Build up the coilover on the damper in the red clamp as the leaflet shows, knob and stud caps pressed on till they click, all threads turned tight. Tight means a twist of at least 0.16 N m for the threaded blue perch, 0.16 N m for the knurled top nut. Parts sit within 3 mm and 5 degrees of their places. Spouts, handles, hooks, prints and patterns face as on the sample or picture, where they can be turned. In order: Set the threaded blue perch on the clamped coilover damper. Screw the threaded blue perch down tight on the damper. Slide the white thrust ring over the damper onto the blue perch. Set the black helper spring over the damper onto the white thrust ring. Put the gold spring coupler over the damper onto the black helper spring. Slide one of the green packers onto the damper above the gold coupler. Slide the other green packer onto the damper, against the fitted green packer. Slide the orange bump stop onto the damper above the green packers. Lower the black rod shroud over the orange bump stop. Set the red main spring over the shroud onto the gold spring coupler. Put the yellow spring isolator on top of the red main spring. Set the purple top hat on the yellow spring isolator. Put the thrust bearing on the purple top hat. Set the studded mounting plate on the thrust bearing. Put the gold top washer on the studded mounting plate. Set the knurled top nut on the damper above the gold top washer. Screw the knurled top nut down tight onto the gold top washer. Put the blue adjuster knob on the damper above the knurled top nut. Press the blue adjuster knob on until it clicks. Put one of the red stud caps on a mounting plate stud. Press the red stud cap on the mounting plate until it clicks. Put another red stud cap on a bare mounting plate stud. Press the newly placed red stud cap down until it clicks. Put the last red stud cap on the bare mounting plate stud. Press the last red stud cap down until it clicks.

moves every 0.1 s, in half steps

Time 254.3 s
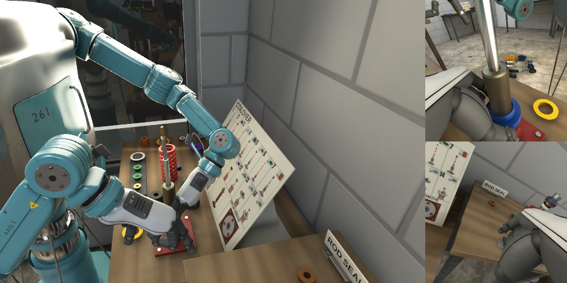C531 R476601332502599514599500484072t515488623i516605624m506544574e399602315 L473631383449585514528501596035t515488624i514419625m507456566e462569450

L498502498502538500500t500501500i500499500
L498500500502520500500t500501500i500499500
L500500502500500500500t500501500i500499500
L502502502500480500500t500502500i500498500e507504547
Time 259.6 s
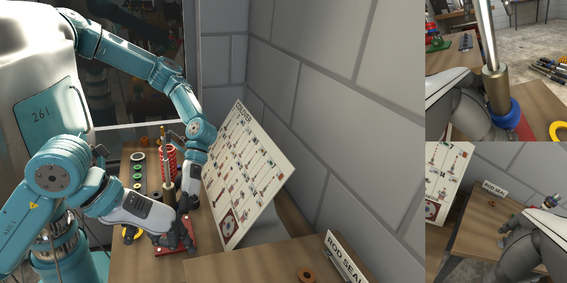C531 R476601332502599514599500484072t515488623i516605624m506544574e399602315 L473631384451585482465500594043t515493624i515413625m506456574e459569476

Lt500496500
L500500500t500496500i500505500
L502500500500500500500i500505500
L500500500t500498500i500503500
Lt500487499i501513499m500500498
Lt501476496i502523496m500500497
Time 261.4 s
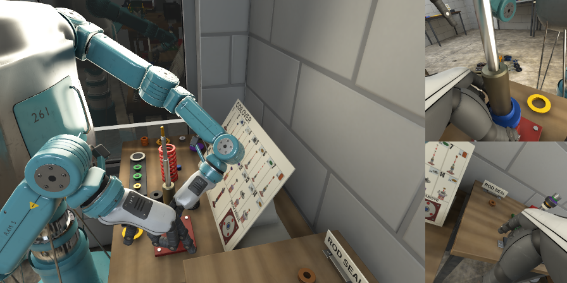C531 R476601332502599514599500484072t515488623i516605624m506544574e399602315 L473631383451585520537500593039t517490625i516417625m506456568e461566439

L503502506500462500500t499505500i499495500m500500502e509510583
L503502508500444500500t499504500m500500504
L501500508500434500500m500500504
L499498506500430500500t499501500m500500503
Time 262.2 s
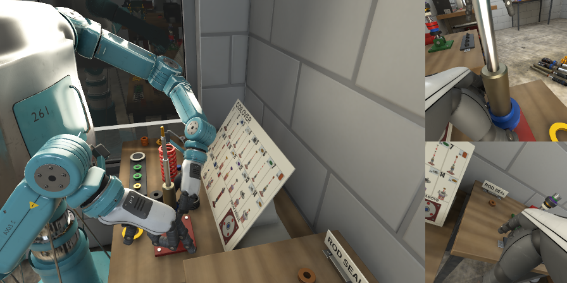C531 R476601332502599514599500484072t515488623i516605624m506544574e398601315 L472631384451585481463500593042t515492625i515415625m506456574e459569476

L500500500t500496500i500505500
Lt500497500i500505500
Lt500497500i500505500
Lt500497500i499500500
Lt500493500i500508500
Lt501482498i502519497m500500497
Lt502472495i503529494
Lt502472495m500500497
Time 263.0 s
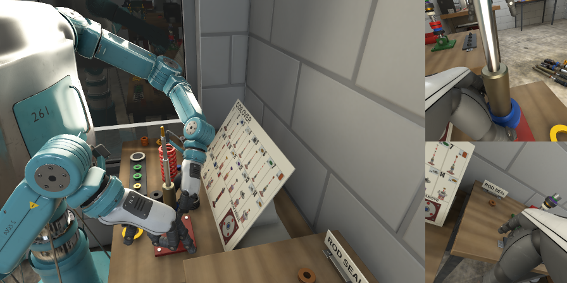C531 R476601332502599514599500484072t515488623i516605624m506544574e399601315 L473631384451585480462500593035t515488625i515420625m506456572e459569477

L500500500500506500500t502470494i503530493m500500497
L502500498500520500500m500500497
L502502498502538500500m500500497
L504502496502556498500
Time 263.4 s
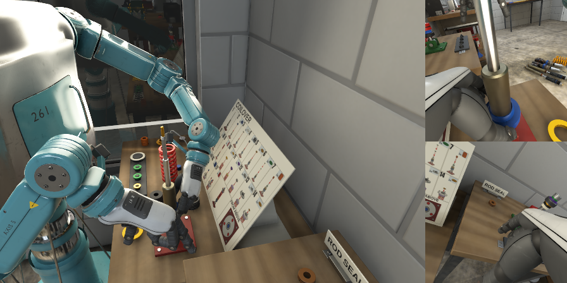C531 R476601332502599514599500484072t515488623i516605624m506544574e399601315 L473631383448585487476500597034t516487625i515420625m506456568e460570472

L501502494500566498500m500500497
L501502494500570500500
L499502494500566500500t500482497i502519497m500500499
L499500494502554500500t500497500i501503500m500500501
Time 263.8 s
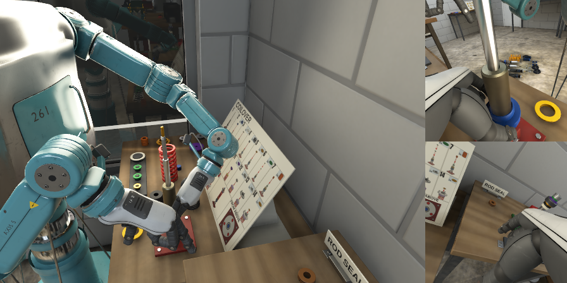C531 R476601332502599514599500484072t515488623i516605624m506544574e399601315 L473631383448585512524501597034t516487625i515420625m506456566e462568449

L500500498502538500500t500501500i500499500m500500502
L500500500502520500500t500501500i500499500
L500500502500500498500t500501500i500499500
L502502502500480498500t500502500i500498500
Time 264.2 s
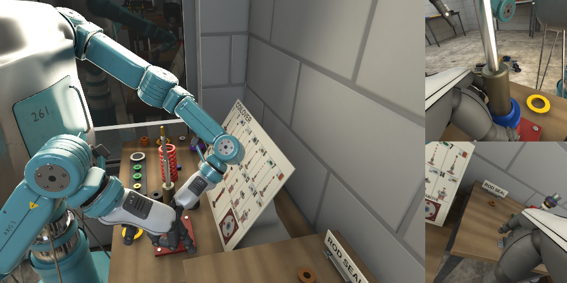C531 R476601332502599514599500484072t515488623i516605624m506544574e399601315 L473631383451585521540500592038t516489625i515418625m506456567e461566439

L502502504500462500500t499506500i500494500m500500502e512510585
L503500506500444500500t499505500i500494500m500500504
L501500508500434500500t499503500i500497500m500500505
L499500508500430500500m500500504
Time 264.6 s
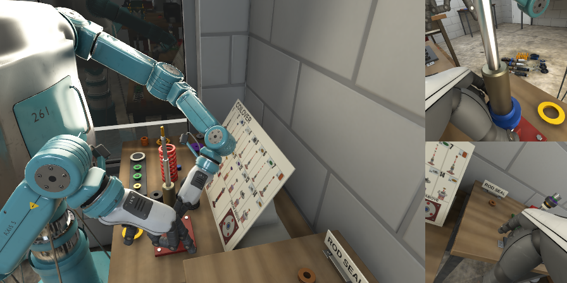C531 R476601332502599514599500485072t515488623i516605624m506544574e399601315 L473631383448585503504499600045t515494625i515412625m506456571e462569460

L499498506498434500500t500499500m500500503
L499498506498446500500e486494576
L496498504498462502500t500497500i501504500
L498498500498480502500t500497500
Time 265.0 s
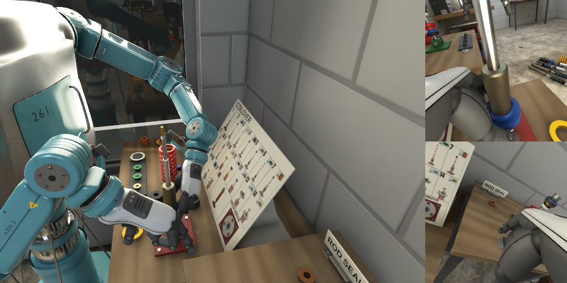C531 R476601332502599514599500484072t515488623i516605624m506544574e399601315 L473631384451585482465500594044t515493625i515413625m506457574e459569476

Li500505500
Lt500497500i500505500
Lt500497500i500505500
Li500501500
Lt500497500
Lt500493499i500509499m500500499
Lt501482498i502520497m500500497
Lt502472495i503530494
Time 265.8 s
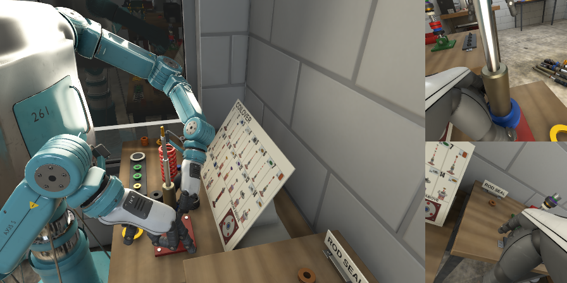C531 R476601332502599514599500484072t515488623i516605624m506544574e399601315 L472631384451585480463500593036t515488624i515419625m506456573e459569477

L502500500500506500500m500500497
L502500500500520500500t502470494i503530493m500500497
L502502498502538498500m500500497
L502502496502554498500m500500497
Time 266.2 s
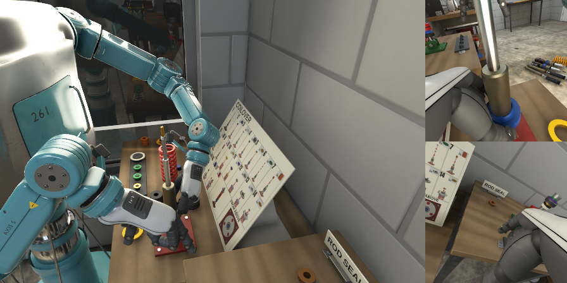C531 R476601332502599514599500484072t515488623i516605624m506544574e399601315 L473631383449585487476500597034t516487624i516421625m506456569e460570472

L501502494500566500500m500500497
L501502494500570500500
L499500494500566500500t500482498i501519497
L500500496502554500500t500497500i500503500m500500501
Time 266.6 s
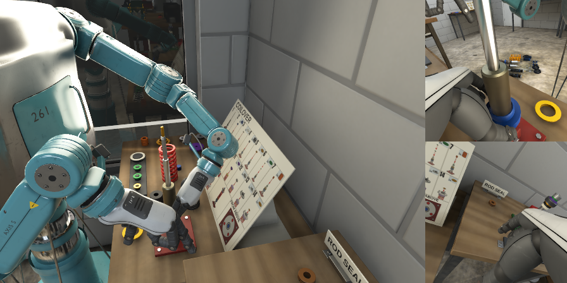C531 R476601332502599514599500484072t515488623i516605624m506544574e399601315 L473631383448585512523501597034t516488625i516420625m506456566e462568449

L500500498502538500500t500501500i500499500
L500500500502520498500t500501500i501499500
L500500502500500498500t500502500i501499500m500500501
L502500502500480500500t499502500i500498500
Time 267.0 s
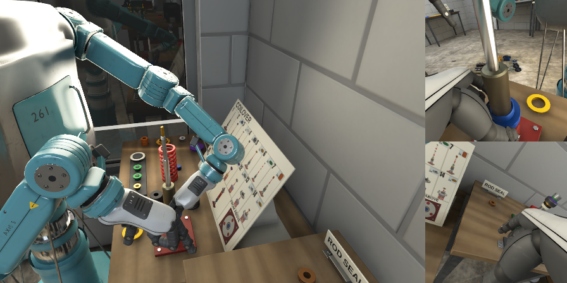C531 R476601332502599514599500484072t515488623i516605624m506544574e399601315 L473631383452585521539500592038t516490625i516417625m506456567e461566439

L502502504500462500500t500506500i500494500m500500502e511510583
L503502506500446500500t499504500i499494500m500500504
L501500508500434500500i499497500m500500505
L499498508500428500500m500500504
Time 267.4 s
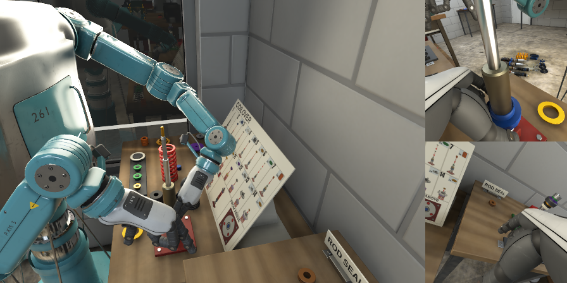C531 R476601332502599514599500485072t515488623i516605624m506544574e399602315 L473632383448585503504499600045t516494625i515412625m506457571e462569460

L497498508498432500500i500501500m500500503e485502602
L496498504498446500500e488494574
L498498502498462502500t500497500i500504500
Lt500496500i500505500
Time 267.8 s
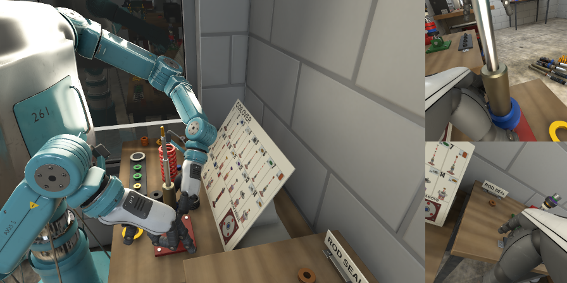C531 R476601332502599514599500484072t515488623i516605624m506544574e399602315 L473631384451585482465500594044t515494625i515413625m506457574e459568476

L500500500498494500500i500505500
Lt500497500i500505500
Lt500497500i500505500
Lt500497500i500501500
Lt500494500i501507500m500500499
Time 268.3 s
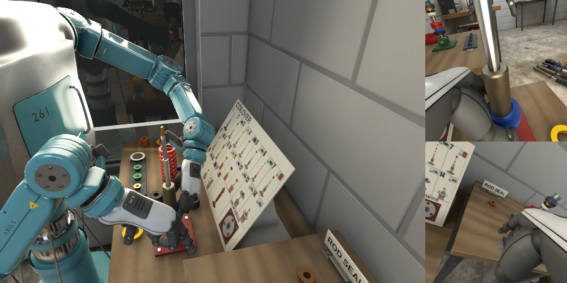C531 R476601332502599514599500484072t515488623i516605624m506544574e399602315 L473631384451585479462500593038t515490625i515419625m506457574e459569477

Lt501483498i502518497m500500497
Lt502472495i503529494
Lt502472495m500500497
L500500500500506500500t502470494i503530493m500500497
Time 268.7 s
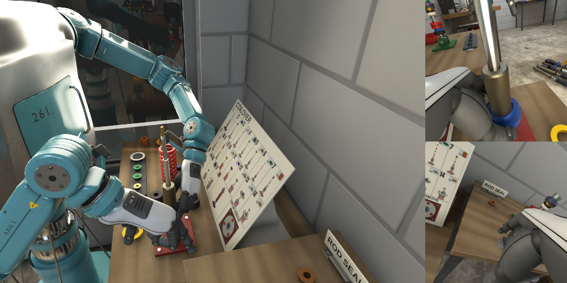C531 R476601332502599514599500484072t515488623i516605624m506544574e399602315 L473631384451585480462500593035t516488624i515420625m506456571e459569477

L500500498500522500500m500500497
L502502496502538500500m500500497
L501502494502556500500i503531493m500500497
L501502494500566500500
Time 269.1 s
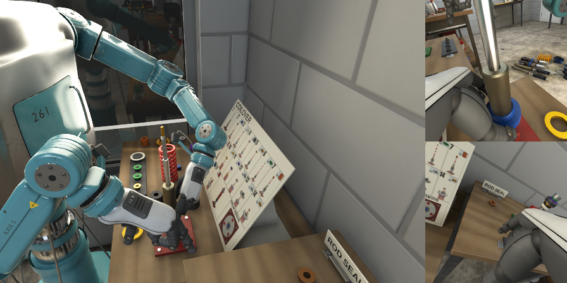C531 R476601332502599514599500484072t515488623i516605624m506544574e399602315 L473631383448585493487500599034t516488625i515420625m506456567e461570468

L499502494500570500500m500500497
L499500494500566500500
L499500494502554500500
L498500496502538500500t501471494m500499498
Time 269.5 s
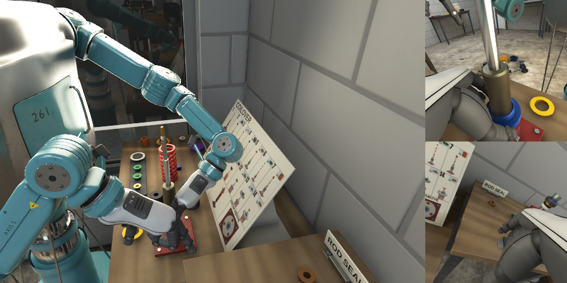C531 R476601332502599514599500484072t515488623i516605624m506544574e399602315 L473631383449585517532501595034t516488625i515420625m506456564e461567443

L500500500500520498500
hold
hold
L500500502502500500500
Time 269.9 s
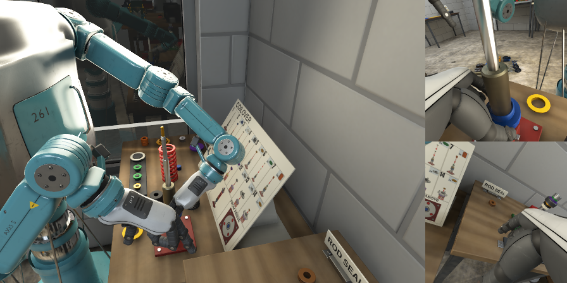C531 R476601332502599514599500484072t515488623i516605624m506544574e399602315 L473631383452585521540501591035t515487625i515420625m506455563e460566438

Lt502475495i503527494
Lt501490499i501511499
Lt500501500i500499500
Lt500501500
Lt500502500i500499500
Lt500502500i500499500
Lt500505500i500497500m500500501
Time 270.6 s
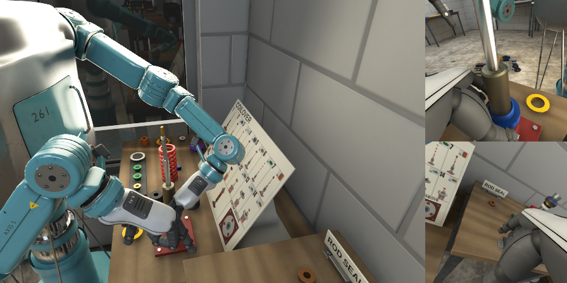C531 R476601332502599514599500484072t515488623i516605624m506544574e399602315 L473631383452585521541500591040t515490624i515416625m506455563e461566438

Lt500505500i500494500m500501505
Li500495500m500500506
Lt500501500i500498500m500500506
L500500498500498500500i500501500m500500506
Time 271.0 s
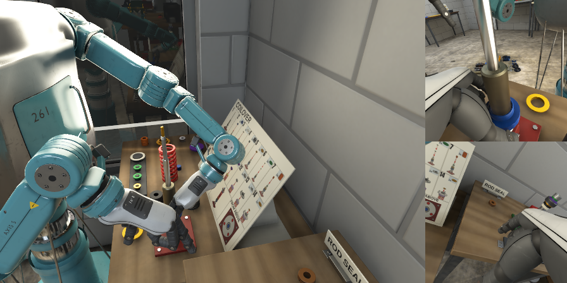C531 R476601332502599514599500484072t515488623i516605624m506544574e399602315 L473631383452585521540500591046t515494624i515412625m506456570e461566438

L500502500500486500500m500501505
L500502504500472500500e512508569
L501502508500454500500m500500502
L501500508500438500500
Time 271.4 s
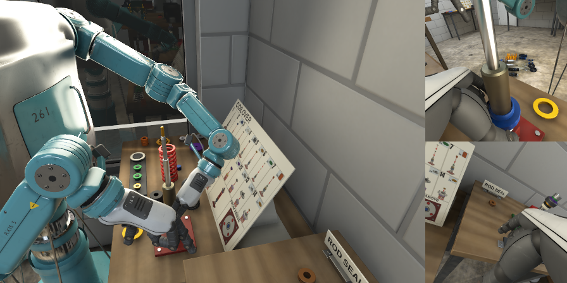C531 R476601332502599514599500484072t515488623i516605624m506544574e399602315 L473632383448585509516499599045t515494624i515413626m506457574e462568450

L501500508500430500500
L499498508498430500500e486502610
L496498504498440500500
L498498502498452500500t500499500i500501500
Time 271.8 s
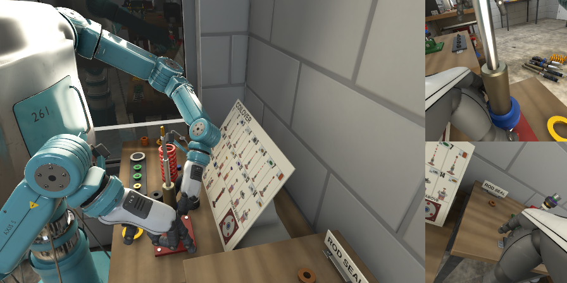C531 R476601333502599514599500484072t515488623i516605624m506544574e399601315 L473631384450585485471499596045t515494624i515413626m506456574e460569473

L498498500498472500500t500496500i500504500
Li500504500
L500500500498498500500t500496500i500504500
Lt500497500i500504500
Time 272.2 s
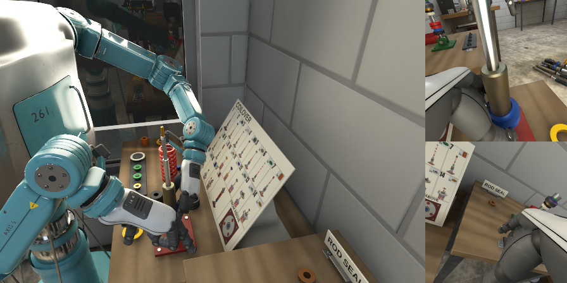C531 R476601332502599514599500484072t515488623i516605624m506544574e399601315 L472631384451585480462501593039t515490625i515417626m506456574e459568477

Lt500497500i500505500
Lt500497500i500499500
L500500500t500501500i501500500
Lt501492499i501509499m500500499
Lt502481497i502521497m500500497
Lt502471495i502530494
L502500500502512500500m500500497
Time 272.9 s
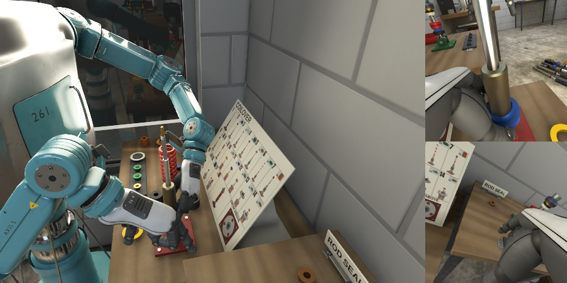C531 R476601332502599514599500484072t515488623i516605624m506544574e399601315 L472631384451585480462501593034t515487624i515420625m506456572e459568477

L502500498502530500500t502470494i503530493m500500497
L504502496502548500500m500500497
L501502494500562500500t501474495i503526495
L501500494500558500500t500489499i500511499m500500501
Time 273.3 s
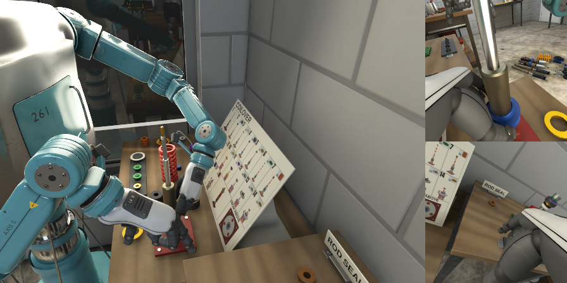C531 R476601332502599514599500484072t515488623i516605624m506544574e399601315 L473631383447585496493500600034t516486625i515420625m507456569e461570465

L500500496500548500500t500501500i499500500
L500500498500528500500t500501500i500499500
Lt499502500i500499500
L500500502502490500500t499502500i500498500
